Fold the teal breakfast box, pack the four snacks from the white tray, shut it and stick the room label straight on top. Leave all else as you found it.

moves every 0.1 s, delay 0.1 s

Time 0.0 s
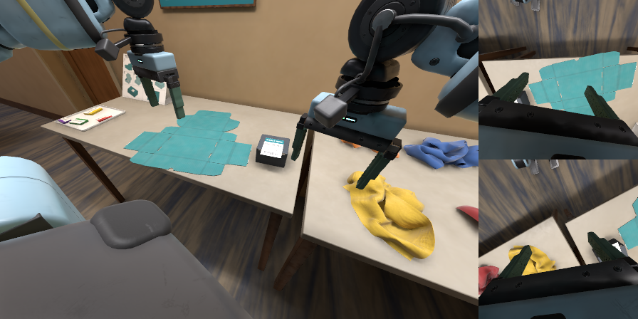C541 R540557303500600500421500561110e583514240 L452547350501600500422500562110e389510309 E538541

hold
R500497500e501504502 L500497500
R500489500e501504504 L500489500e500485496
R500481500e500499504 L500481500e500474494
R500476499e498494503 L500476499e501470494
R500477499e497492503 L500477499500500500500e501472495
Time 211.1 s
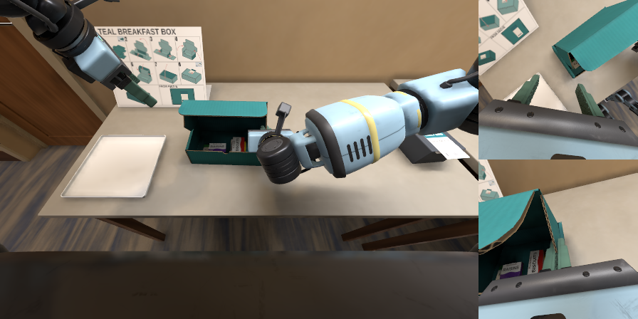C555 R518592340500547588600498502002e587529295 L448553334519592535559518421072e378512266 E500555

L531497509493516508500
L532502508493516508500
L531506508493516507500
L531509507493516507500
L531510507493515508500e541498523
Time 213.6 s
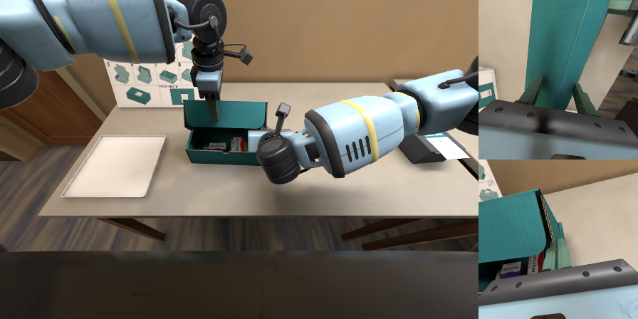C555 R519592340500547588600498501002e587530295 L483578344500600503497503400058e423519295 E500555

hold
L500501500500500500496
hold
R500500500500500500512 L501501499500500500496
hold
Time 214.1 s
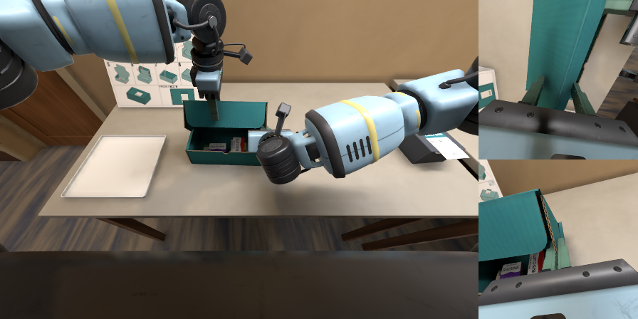C555 R518592340500547588600498502008e587530295 L483578344500600503497503400050e423519295 E500555

L500500499499500500497
L500500500
R500501497499500500500
R499502481492500500500
R502502467485499500500e510491496
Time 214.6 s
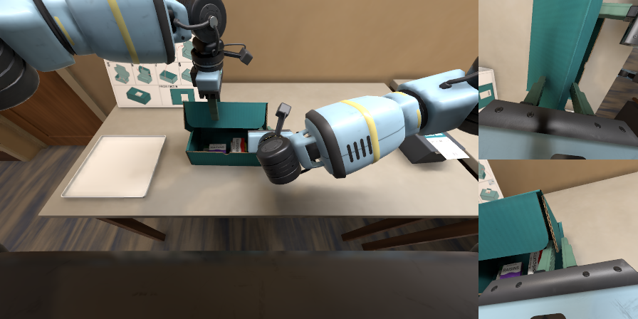C555 R518592339500549587600498501014e588530295 L484578344500600502497502400048e423519295 E500555

R520499473484494500500e535485484 Le501499500
R539495489487489500514e560483469 L500501499501500500506
R549492502493487496500e560485463 L498507496504501500500
R551489510498488490500e552484462 L496514493507502500500
R552490508500488488500e546495460 L495517492512501500500
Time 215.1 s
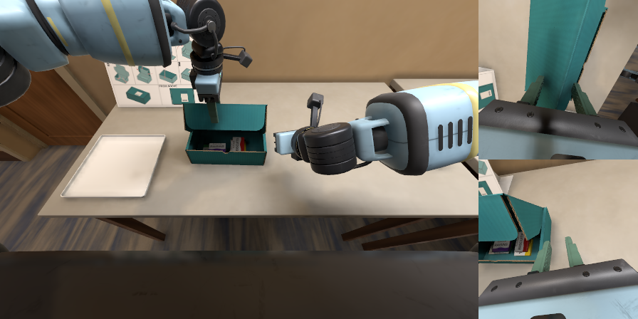C555 R535589332490566575598494518028e608523284 L483579343500600506496506400055e421519295 E500555

R553496500500489488500e551514455 L496521490516500500500
R555496494501489487500e549520450 L499518490518500499500
R556499491501489487500e543523446 L499518490518500499500
R554498491501489487500e539524442 L499517492516500499500
R554498490501488487500e531525440 L500516494514500499500
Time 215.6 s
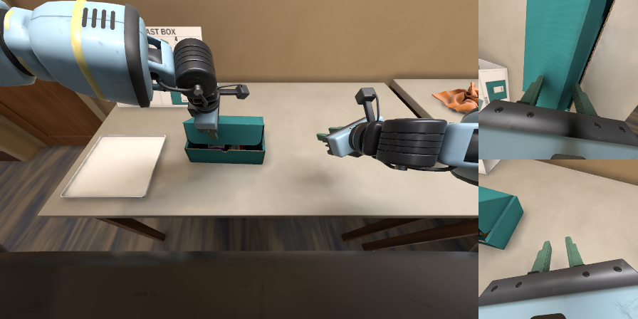C555 R565587330491567573588472537028e634528258 L482589338502593537495537407055e412517291 E500555

R554499490500488487500 L500515496513500500500
R554499490501489487500 L500514497511500500504
R554498490501489487500 L499508497501500500500
R555498490501489487500 L499502497489500500508e502498500
R555498490501488487500 L500498497483500501500
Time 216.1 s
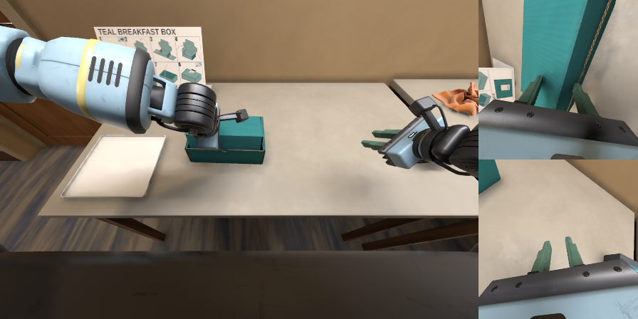C555 R594585325491568573569452553028e646541226 L482595335502587549496549413064e411519291 E500555

R555499490500488487500 L501497496482500501508
R554499490500488487500 L500498495485500500500
R554498490501489487500 L500498496488500500500
R554498490501489487500 L500499496489500501500
R554498490501488487500e496508482 L500500496489500501503
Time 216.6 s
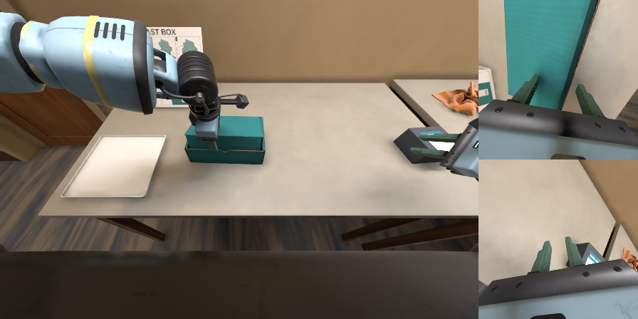C555 R625585319492569572544437565028e646549205 L482594334501597523495523403072e412519292 E500555

R554499490501488487500e497506487 L500500497489500500500
R554499490501488487500e498503491 L500500498489500500500
R554499490501488486500e499503496 L500500497490500501500
R554497491501489486500e499504498 L500500498491500501500
R554498490501489487500e500504503 L500507497494500500500
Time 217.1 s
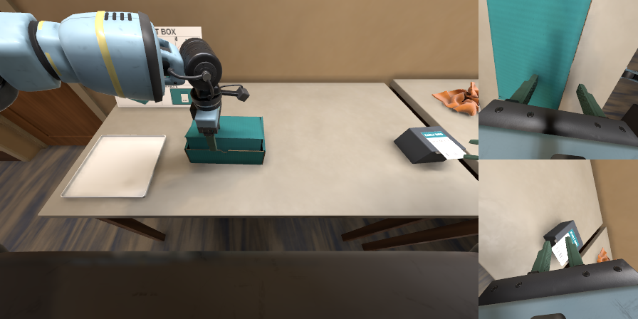C555 R654583314493569572512429569028e644551198 L482593332500600504495504400076e415521293 E500555

R551498490501489488500 L500513497497500500500
R531500494500493492500 L499516497
R510500499 L500514498
L500513499
L500511499
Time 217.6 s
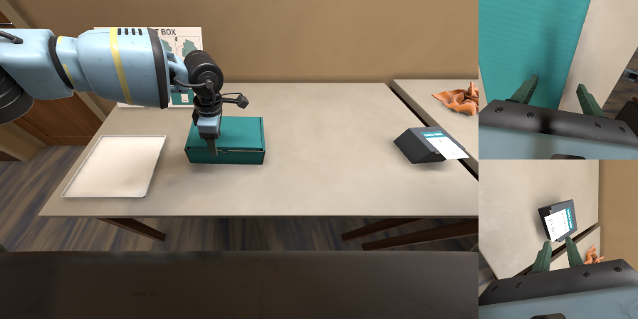C555 R671583311494570572494428569028e645552201 L482599331500600500495500400075e416525295 E500555

L500507500
hold
hold
R500500500
R500503500502500500500 L500497500
R499519502508500501500 L500480500
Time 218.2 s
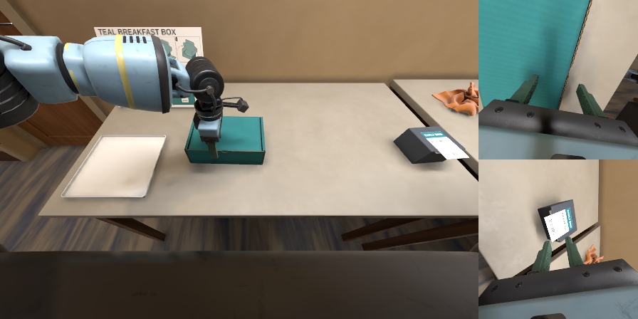C555 R671583311494569572494428569028e645552200 L482601331500600500495500400075e416526295 E500555

R497536505515499501500 L501462502500500500460e500478495
R497541509519499502500e496514493 L506459511500500500460
R498537513519500502500e498515503 L513466521500500500460
R500524517512501501500e501507511 L518479533500500500460
R500509520e504495517 L521490539500500500460
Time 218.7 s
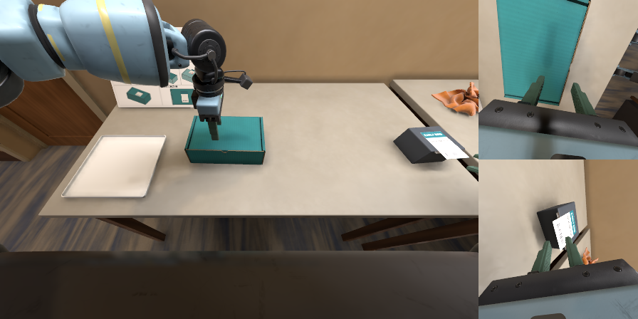C555 R670600316491547588496412547028e643559200 L485584337500600500495500400039e424519295 E500555

R499500519e505487517 L522496538500500500468
R498497515e505487516 L521497536
R499498510 L516499528
R500498505 L508499514
R500499501500500499500
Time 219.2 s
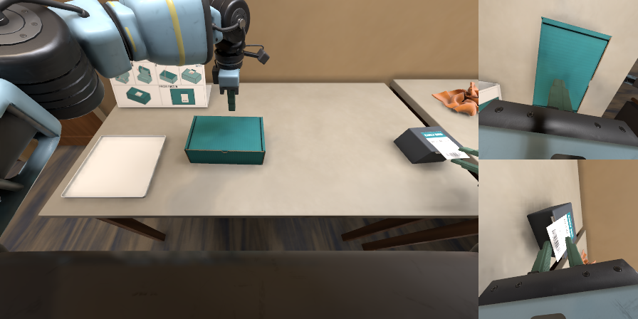C555 R669600324492545589496411545028e645554206 L496582355500600499495499400000e444525297 E500555

hold
R499500500500500500472
hold
hold
R500500500
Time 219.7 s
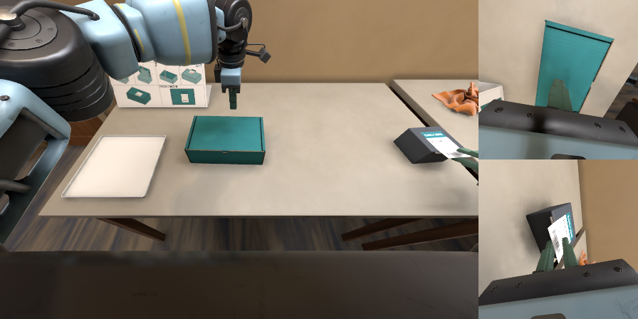C555 R669600324492545589496411545003e645554206 L496582355500600500495500400000e444525297 E500555

hold
hold
hold
hold
R501497496
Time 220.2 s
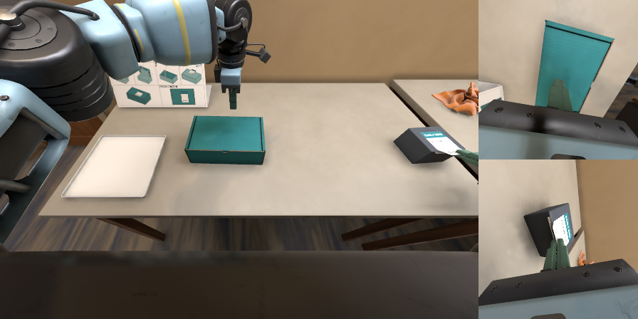C555 R669599325492544589496410544000e645554206 L496582355500600500496500400000e444525297 E500555

R501490494
R501484492
R500483494
R501484495
R501482495499500500500
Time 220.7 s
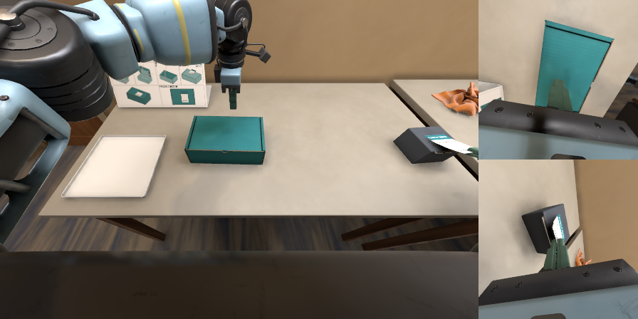C555 R670592321492545589496411545000e645552202 L496582355500600500496500400000e444525297 E500555

R500471492494499500500e500493494
R500462489489499499500e500489494
R501472491490500499500
R501490497
R501499501
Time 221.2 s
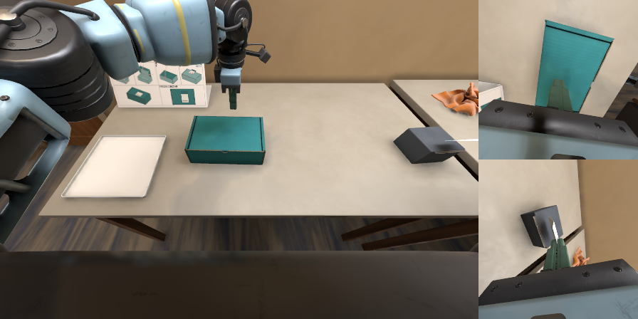C555 R670579317492556582494417556000e645548200 L496582355500600500496500400000e444525297 E500555

hold
R498499501
R483499509501501500500
R464500521
R453501527500501499500
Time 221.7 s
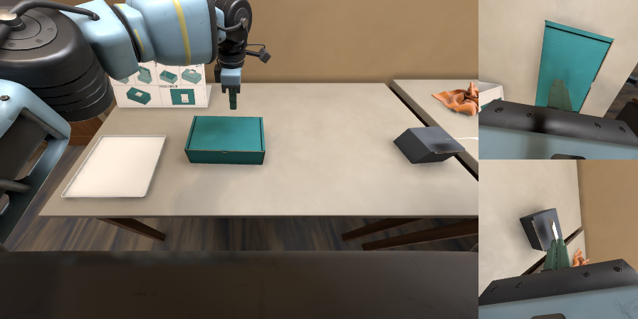C555 R662579322492555583495417555000e645546202 L496582355500600500495500400000e444525297 E500555

R451501527
R450501525500501500500
R449500522e501498519
R447500517501502500500e500500519
R447500513e500499519
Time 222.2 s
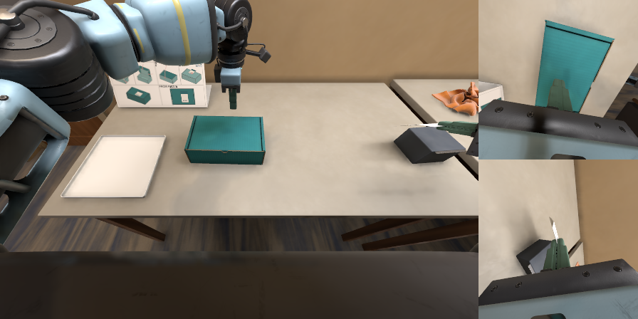C555 R637579333494556583495417555000e646543209 L496581355500600500495500400000e444525297 E500555

R446500510
R445502507500501501500 L500501500
R445501506500502501500
R445500506500502500500
R445500506
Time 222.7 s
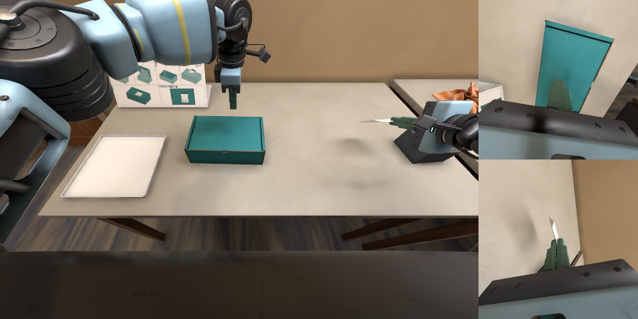C555 R607579338496555583497416555000e646542222 L496582355500600500496500400000e444525297 E500555

R445501505501501500500e493494542
R445500505
R445500506500501500500
R444502505500502500500
R444501505
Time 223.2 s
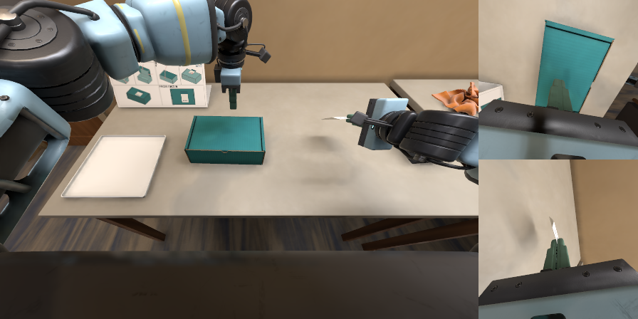C555 R574580341498554584498416554000e639540252 L496582355500600500496500400000e444525297 E500555

R445500504e470495551
R445500502500501500500
R445500499
R445502494500501500500
R445500489501501500500e455502540
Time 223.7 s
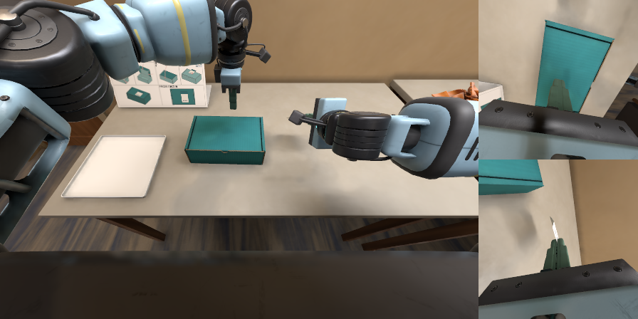C555 R546580341499554584499416554000e624539273 L496582355500600500496500400000e444525297 E500555

R446501485e452500536
R447501484500501500500e449501532
R447503485500501500500e443503529 L500501500
R446504490501501500500e441499525 L500505501
R445507494500501500500e438489520 L499510500
